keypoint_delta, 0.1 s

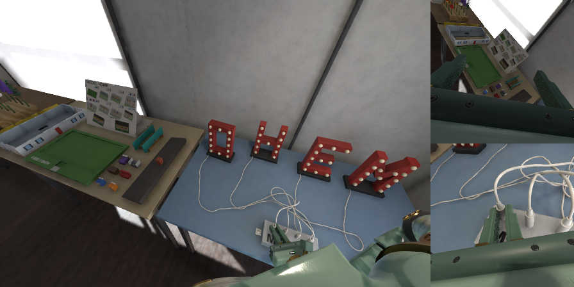R 217 625 194, -13 42 90, 99 -1 15, 11. L -523 71 105, -38 29 88, 86 -23 45, 110. Base. Head -17 44. Camera 686, 0 70 72, 100 0 0

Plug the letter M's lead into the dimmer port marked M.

R500507501511503500489504497 L500500501 B500500500 E501500
